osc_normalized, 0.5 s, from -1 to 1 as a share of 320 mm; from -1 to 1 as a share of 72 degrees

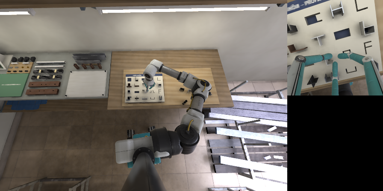R 496 -120 924, 1 1 -100, -79 -61 -1, 17, tips 0 -15 200, 13 8 199, -13 7 199. Base. Camera 34 -15 1975, 36 -5 -93, -14 -99 0

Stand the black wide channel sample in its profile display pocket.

[-0.027, -0.446, 0.001, 0.000, 0.003, -0.480, 0.80, 0.000, -0.004, 0.004, 0.010, 0.005, 0.004, -0.011, 0.005, 0.004, 0.000, 0.000, 0.000]
